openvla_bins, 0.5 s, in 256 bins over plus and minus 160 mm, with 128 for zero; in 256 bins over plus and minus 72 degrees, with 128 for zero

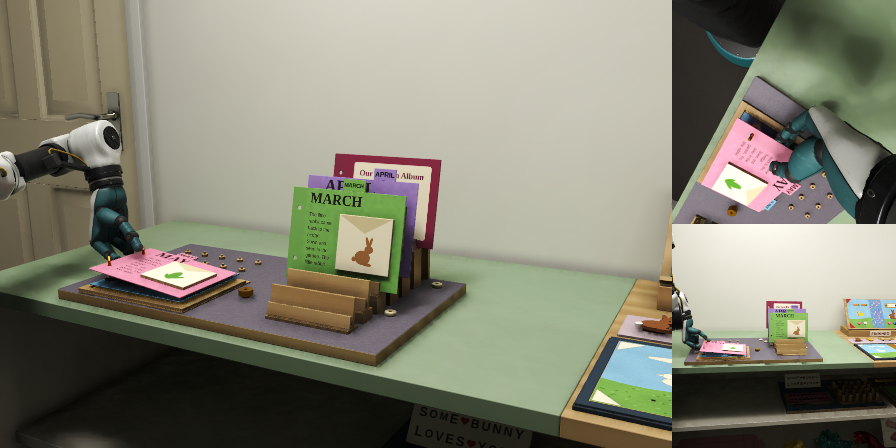R -360 59 1294, 67 63 -39, -48 77 42, 19, tips 15 19 125, 25 53 126, 9 52 125, -10 43 56, -22 38 54. Base. Camera 400, -1 -97 -23

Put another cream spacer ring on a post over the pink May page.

114 122 134 135 131 135 50 128 128 128 128 128 128 128 128 128 128 128 128 128 128 128 128 128 128
